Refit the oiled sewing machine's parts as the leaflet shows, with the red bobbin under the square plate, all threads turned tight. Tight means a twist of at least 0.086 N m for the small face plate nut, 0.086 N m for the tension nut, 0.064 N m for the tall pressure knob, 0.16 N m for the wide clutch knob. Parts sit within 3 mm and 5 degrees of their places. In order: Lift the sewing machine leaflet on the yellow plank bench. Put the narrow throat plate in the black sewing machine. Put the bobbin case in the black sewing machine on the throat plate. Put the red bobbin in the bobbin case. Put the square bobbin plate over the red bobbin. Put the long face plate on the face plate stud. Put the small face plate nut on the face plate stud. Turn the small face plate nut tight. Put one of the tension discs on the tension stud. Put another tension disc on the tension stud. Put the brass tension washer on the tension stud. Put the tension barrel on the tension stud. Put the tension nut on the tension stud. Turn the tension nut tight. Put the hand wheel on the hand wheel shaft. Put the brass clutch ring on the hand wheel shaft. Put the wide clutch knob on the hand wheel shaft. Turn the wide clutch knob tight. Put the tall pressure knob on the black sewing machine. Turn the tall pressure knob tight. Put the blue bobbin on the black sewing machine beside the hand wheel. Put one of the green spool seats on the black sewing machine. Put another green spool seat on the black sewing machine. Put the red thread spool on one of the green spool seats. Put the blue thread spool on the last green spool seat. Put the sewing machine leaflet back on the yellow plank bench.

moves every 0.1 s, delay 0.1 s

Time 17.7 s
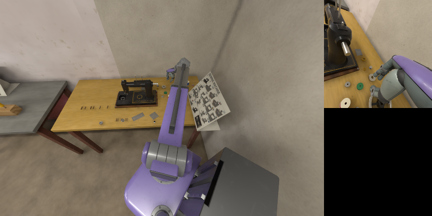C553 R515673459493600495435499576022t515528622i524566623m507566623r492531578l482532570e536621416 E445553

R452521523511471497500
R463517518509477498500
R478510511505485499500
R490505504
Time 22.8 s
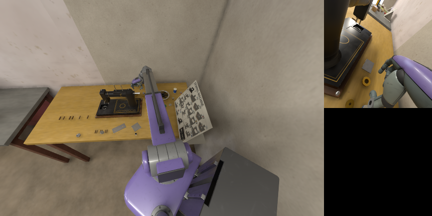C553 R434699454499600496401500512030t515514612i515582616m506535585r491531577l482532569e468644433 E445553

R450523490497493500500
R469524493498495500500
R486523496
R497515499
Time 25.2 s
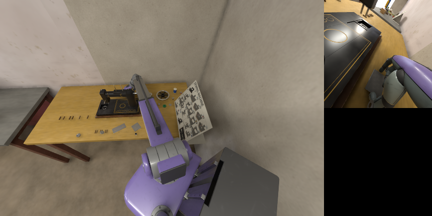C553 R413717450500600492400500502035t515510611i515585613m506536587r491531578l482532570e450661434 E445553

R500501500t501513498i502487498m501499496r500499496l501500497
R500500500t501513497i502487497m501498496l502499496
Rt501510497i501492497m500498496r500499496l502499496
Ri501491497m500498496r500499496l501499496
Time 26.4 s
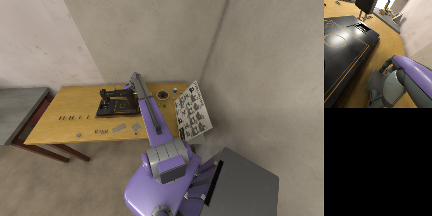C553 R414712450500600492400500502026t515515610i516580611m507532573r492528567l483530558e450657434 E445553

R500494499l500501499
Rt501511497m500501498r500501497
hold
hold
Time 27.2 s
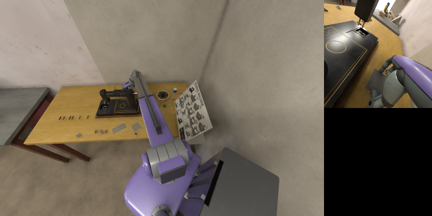C553 R415706449499600491400499500026t516515610i516580611m507532570r492529564l483531556e451652434 E445553

R558486483499479509500
R563491480499476511500
R562497476498474511500
R560502471498472511500
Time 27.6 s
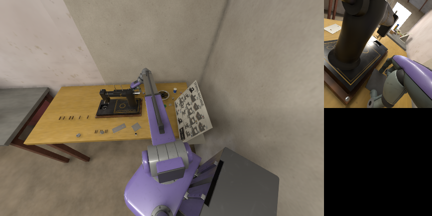C553 R437701443490599489405487472026t516515610i516580611m507532570r492529564l483531556e469650435 E445553

R553506463500472510500
R545508454502472509500
R532508444503473507500
R521508438504474504500
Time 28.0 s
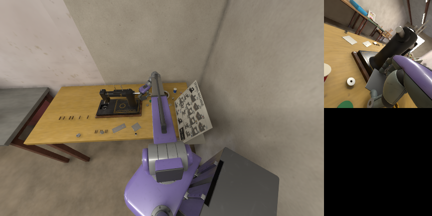C553 R456704428481597485424476439026t516515610i516580611m507532570r492529564l483531556e486655432 E445553

R513505434506477500500
R509503433506480496500
R509499434505483490500
R512497437505486485500
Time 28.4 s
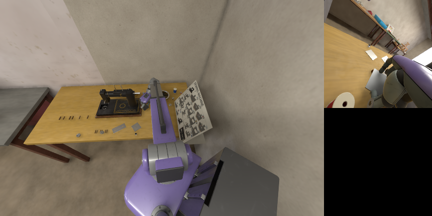C553 R461706403486598488446482418026t516515610i516580611m507532570r492529564l483531556e485655413 E445553

R515497443505490483500
R515501454504493484500
R511510472502496488500
R505517487
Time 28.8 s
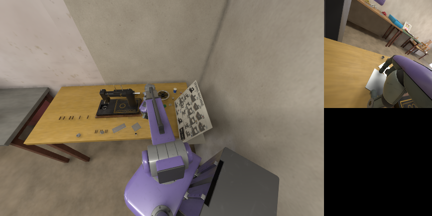C553 R468706383508600494455498411026t516515610i516580611m507532570r492529564l483531556e480650390 E445553

R502514497
hold
hold
hold
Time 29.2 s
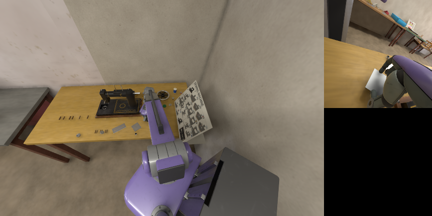C553 R469710381511599494455500411026t516515610i516580611m507532570r492529564l483531556e478653387 E445553

hold
hold
R499499500
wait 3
R501509500500499499500
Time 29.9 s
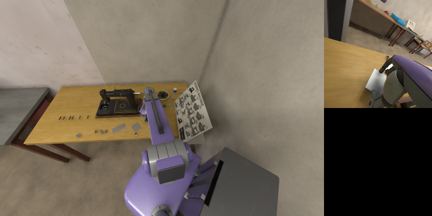C553 R469710381511599494455500411026t516515610i516580611m507532570r492529564l483531556e478653387 E445553

R501517500499499499500
R501520500
R500515500
R500508500
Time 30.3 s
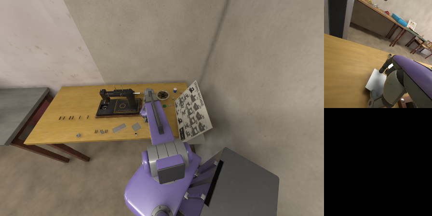C553 R469715381512599493456499410026t516515610i516580611m507532570r492529564l483531556e478658388 E445553

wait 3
Rt500505499i501494499
Rt500499500i500499500r500500499
Rt500499501i500501501r500500499
R501500500t500499502i500501502r499500500
Rt500499503i500502503r499500500
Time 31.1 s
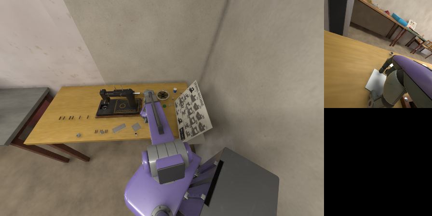C553 R469718381512599494456499410027t516514610i516580611m507532570r492529564l483531556e478660388 E445553

Ri500503503r501500500
Rt500497504i500504504r501500500
R500497500t500496504i500504504
R500488499i500505503
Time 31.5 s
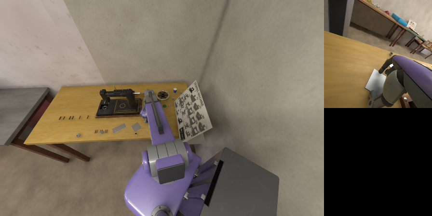C553 R469717382512599493456499410027t515514613i516580614m507532570r493529565l483531557e478659389 E445553

R500484499500505500500t500496502
R500485500499513500500t500499500i500501500m500501505r499500503l500500503
R499491501498523500500t500499499i500501499m500502509r499501506l499500505
R498495500497531501500m500502509l499501510
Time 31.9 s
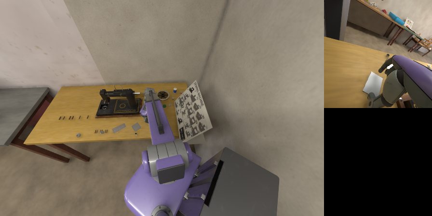C553 R469712381511599492449499414034t515510616i516585617m507533571r493529566l483531557e480655388 E445553

R498497500496536500500i499501499m500503508l500500505
R499497500495538500500m500502507r500501503l500501503
R499497500495538499500m500501506r500501503l500500505
R499498500494537499500
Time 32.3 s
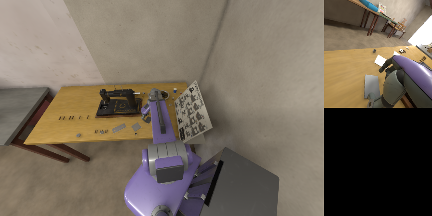C553 R468711381506598483416496445036t515510615i515586616m507536583r492530572l482531564e490655385 E445553

R498498500493537499500r499501503l500501504
R499498500492537499500r499501503
R500497500489536499500m500501501l501501502
R501496500485533500500
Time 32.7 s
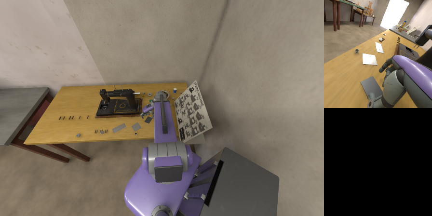C553 R467710381496596473400494494036t515510615i515586615m507536586r491531577l481532569e498655376 E445553

R503497500481530503500
R504500500479526504500
R504507500483519504500
R502516500490510503500
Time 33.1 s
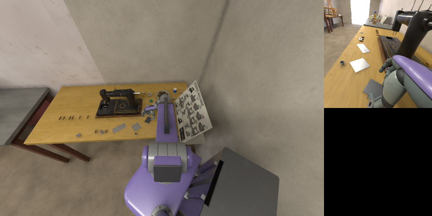C553 R467709380479587455407497537037t515510615i515586615m507537587r491532578l482532570e505658373 E445553

R501517499496504501500
R500510499
hold
R500500500
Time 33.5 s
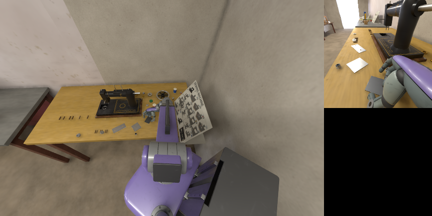C553 R468714380473582449411499546037t515510615i515586615m507537587r491532578l482532570e507664373 E445553

hold
R500500500t499501497i500499497
R500505501t500504493i501495493
R500511501t500505493i501495493
R500513501t501505495i501495493
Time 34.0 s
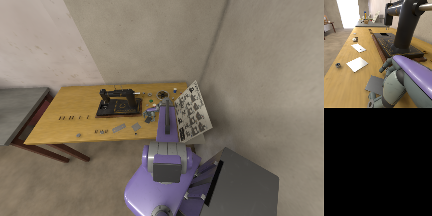C553 R468715380473582450411499545034t515511612i515584612m507537587r491532578l482532570e507665373 E445553

R501512500t500502500i500498500m500500499
R501507500t501508499i501492498m500498497r500499497l501500498
R500503500t500501500i500499500m499500500r500499500l501500500
Rt499505499i500496498m500499498r500499498l501500499
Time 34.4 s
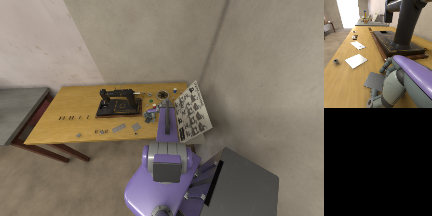C553 R468718381473582450411499545025t517517607i516578608m507536586r491532577l482532570e507668374 E445553

Rt499508498i501494496m500498496r500499496l502499496
Rt499506498i500496497
Rt499509497i501493497m500498496r500499496l502499496
Rt500513496i502489496m500499496r500499496l501500496
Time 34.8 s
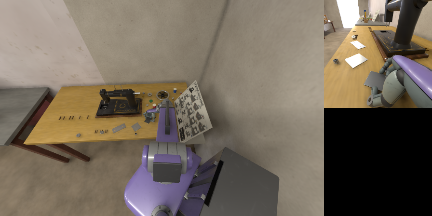C553 R468719381473582450411499545018t518521606i517574604m506534582r491530574l483531565e507668374 E445553

R499499500m500499496r500499496l501500496
R499498500t500514496i502487496m500499496r500499496l501500496
R499495500m500499496r500499496l501500497
R500492500t500509496i501491497m501499496r500499496l501500497
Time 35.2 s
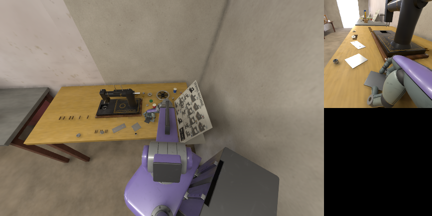C553 R468719381473582450411499545017t517521606i517574605m506532577r492529570l483531560e507668374 E445553

R500489500t500506497i501494498m501499496r500500496
R500488499m500500496r500500496l500500498
R500488499t500506498i501493498
R500489500t500507498i501491497m500501498r500500497
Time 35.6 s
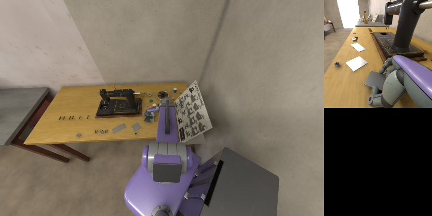C553 R468715380473582450411499545016t517522605i517574605m507532572r492528566l483531557e507665373 E445553

R500492500t500509497i501490496
Rt500511497i502489496r500501498
Rt500512496i502488495
R500500500t501513496i503486495
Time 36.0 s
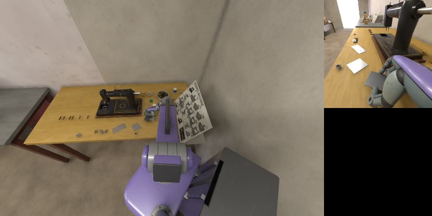C553 R468712380473582450411499545017t517521606i517574605m507533570r492529564l483531556e507663373 E445553

hold
R500498500t501514495i502486494
R498488500499501499500
R493478501496503497500
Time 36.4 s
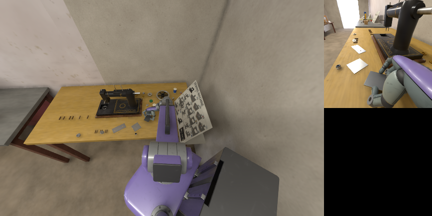C553 R468712381473582450411499545017t517521606i517574605m507533570r492529564l483531556e507663373 E445553

R479475502489509490500
R464479503483516482500
R452484502481522477500
R448488501483525475500
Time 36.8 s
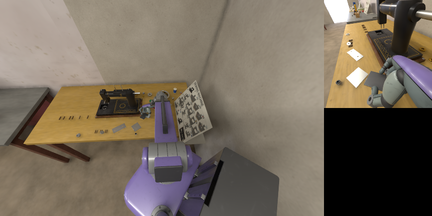C553 R458703381479577440420522556017t518521606i517574605m507533570r492529564l483531556e498653374 E445553

R447491499486528474500
R449493498490530474500
R452494497495532475500
R456495498499533477500
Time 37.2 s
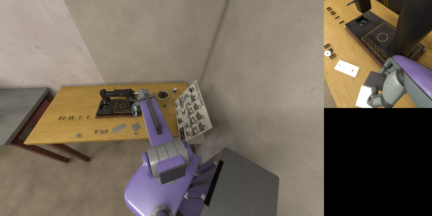C553 R438700380482573434459555573017t518521606i517574605m507533570r492529564l483531556e474644371 E445553

R460496501503535481500
R463496504506537484500
R465496507508538486500
R467496508510538488500
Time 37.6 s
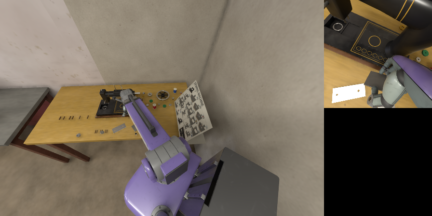C553 R422698381474582449512555582017t518521606i517574605m507533570r492529564l483531556e452638364 E445553

R467496509513537490500
R467496509515537491500
R466498510517537492500
R466501511518537493500
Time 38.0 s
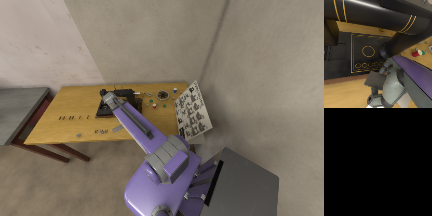C553 R409698386468593480559536572017t518521606i517574605m507533570r492529564l483531556e432637357 E445553

R467504512520536494500
R467506513521534494500
R466510514523533494500
R465514514524533495500
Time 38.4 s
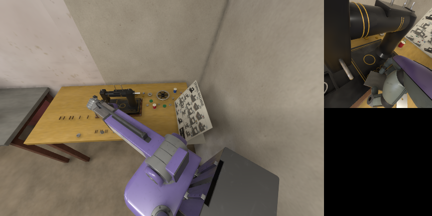C553 R396699392476595520589513543017t518521606i517574605m507533570r492529564l483531556e408643353 E445553

R467516515524530496500
R471516517523525496500
R480513521516516497500t500512496i502488495m500500499
R489510522509508499500t500508497i502492497r500500498
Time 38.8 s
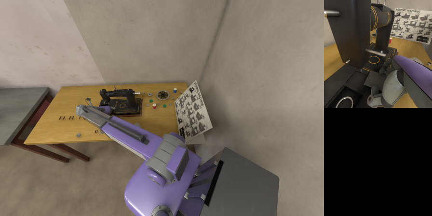C553 R384705400496584555600499509017t518521606i517574605m507533570r492529564l483531556e382657354 E445553

R498504515t500506498i501493498
R500501506
hold
hold
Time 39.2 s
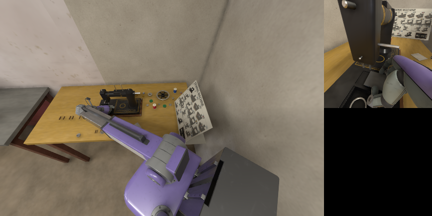C553 R382707405499581559600498504017t518521606i517573605m507532570r492529564l483530556e376662359 E445553

R502500508
R502501517
R502504519
R502505515
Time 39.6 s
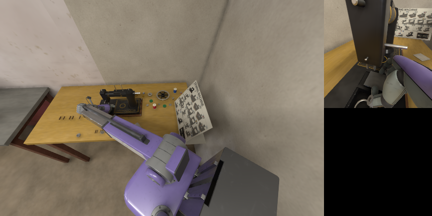C553 R382708409498581558600499505017t518521606i517573605m507532570r492529564l483530556e376663362 E445553

R501504508t500508498i501493497
Rt500509497i501491496
Rt500510497i502490496
Rt500512496i502489495
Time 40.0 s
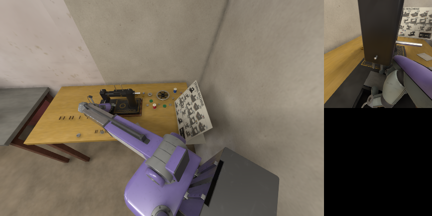C553 R382710412498581558600499505017t518521606i517573605m507532570r492529564l483530556e376664365 E445553

Rt500513496i502488495
Rt500514495i502486494
hold
R502498500
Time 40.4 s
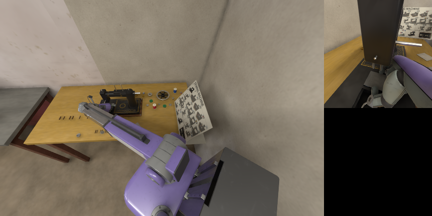C553 R382710412498581558600499505017t518521606i517573605m507532570r492529564l483530556e376664365 E445553

hold
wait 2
Rt501511497i502489496r500500499
R501499500500500501500t500504499i500496499
Rt500499500i500501500r499500500
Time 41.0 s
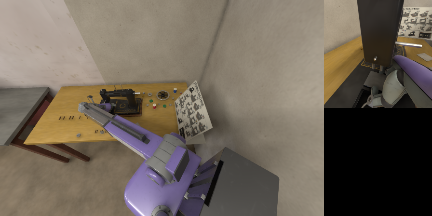C553 R382709412498581558600499505017t518521606i517573605m507532570r492529564l483530556e376664365 E445553

Rr499500500
Rt500499501i500502500r500500499
Rt499497501i499504500m500501506r500500503l500501504
Rt499496501i499505501m500502509r500499506l500500505
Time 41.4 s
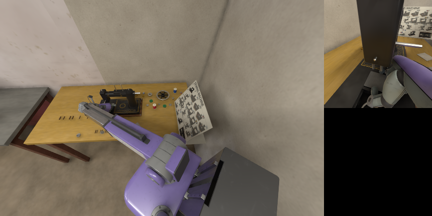C553 R382709412498581558600499505019t517520607i517575605m507533570r492529564l483530556e376664365 E445553

R501499499500500501500t499497500m499502509r499501509l500501509
R503495495499497503500t499498500m499502508l500500505
R504493492499495506500m499501506r500502505
R503496493499495505500m500501505l500501502
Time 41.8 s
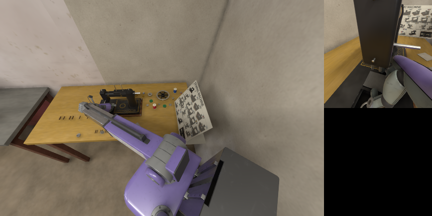C553 R383709411494582558600502507026t516516607i516579606m506535581r491530574l482531564e377663364 E445553

R500502497m500501504r500501503l500501506
R496503499
R494500499l500501502
R496495499r500501501l500501502
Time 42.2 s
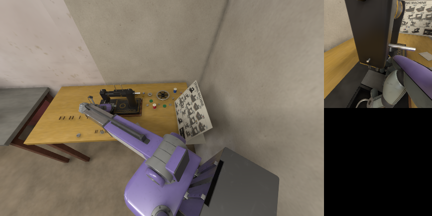C553 R382709409490582557599505510026t516516607i516579606m506536586r492531577l482532569e380662362 E445553

R499491500500500501500
Rm500500501
hold
hold
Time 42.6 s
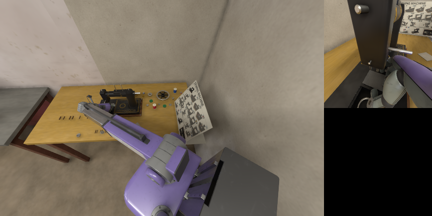C553 R381707409489582557599506510026t516516607i516579606m506536587r492532579l482532570e379660362 E445553

R505501500
R509503500
R507504500
R501504500
R496503500
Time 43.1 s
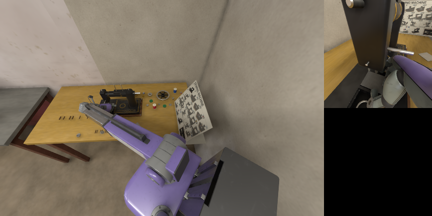C553 R383708409489581557599506510026t516516607i516579606m506536587r492532579l482532570e381661362 E445553

R495501500
R497495500
R499492500
R500492500
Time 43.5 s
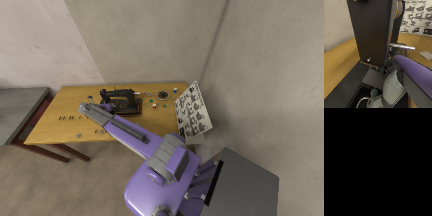C553 R381709409489581557599506510026t516516607i516579606m506536587r492532579l482532570e379661362 E445553

hold
hold
hold
R506501500
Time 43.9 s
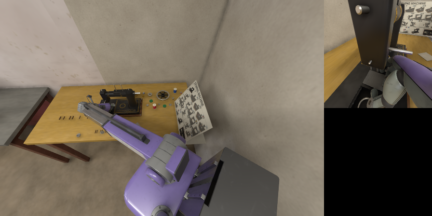C553 R381707409489582557599506510026t516516607i516579606m506536587r492532579l482532570e379660362 E445553

R509503500
R507505500
R501505500
R496503500
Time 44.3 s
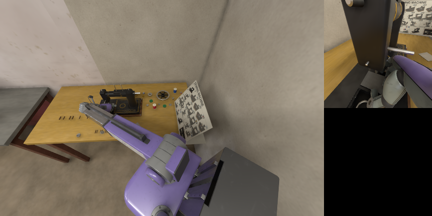C553 R383708409489581557599506510026t516516607i516579606m506536587r492532579l482532570e381661362 E445553

R494500500
R496495500
R499492500
R501492500
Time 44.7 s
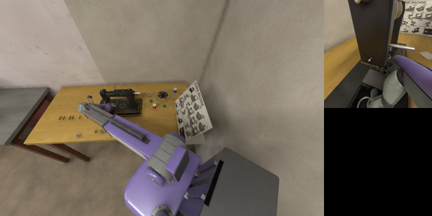C553 R381708409489582557599506510026t516516607i516579606m506536587r492532579l482532570e379661362 E445553

hold
hold
hold
R505502500
R508504500
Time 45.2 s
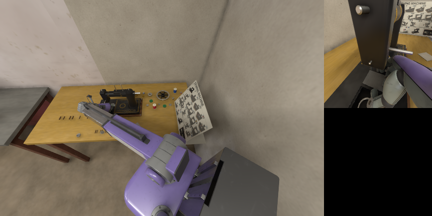C553 R381707409489582557599506510026t516516607i516579606m506536587r492532579l482532570e379659362 E445553

R506505500
R502504500
R498503499
R496501499
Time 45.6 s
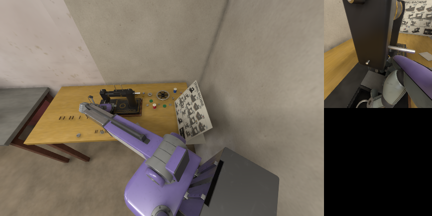C553 R382709409489581557599506510026t516516607i516579606m506536587r492532579l482532570e381661362 E445553

R495500499
R495500500
R497500500
hold
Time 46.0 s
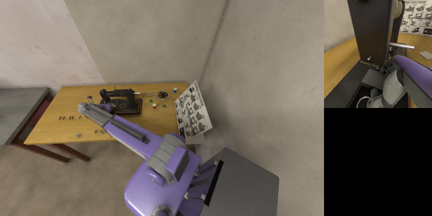C553 R380709409490581557599506510026t516516607i516580606m506536587r492532579l482532570e379662362 E445553

hold
R499493496
R498486489
R493484476499497499500
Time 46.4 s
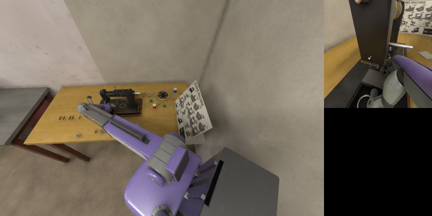C553 R379708408489582557599506510027t516516607i516580606m506536587r492532579l482532570e378661361 E445553

R487487464498494498500
R479492455495488496500
R475496453492483494500
R476498462491484494500
